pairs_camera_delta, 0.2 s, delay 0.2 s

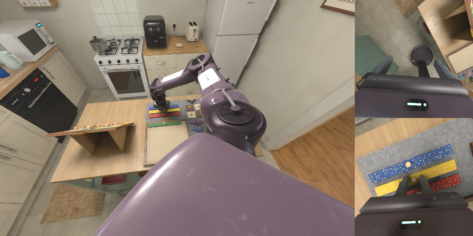R -102 -67 908, 5 31 95, 99 11 -9, 32. L -503 175 201, 0 61 79, 54 -66 51, 110. Base. Head -57 52. Camera 720, 0 -61 -79

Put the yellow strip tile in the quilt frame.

R: position x=+0 y=+1 z=+2 rotation rx=+0.2 ry=-0.1 rz=+0.0 grip=-27 | L: position x=+0 y=+0 z=-1 rotation rx=+0.1 ry=+0.0 rz=+0.0 | base forward=+0 left=+0 turn_left=+0.0
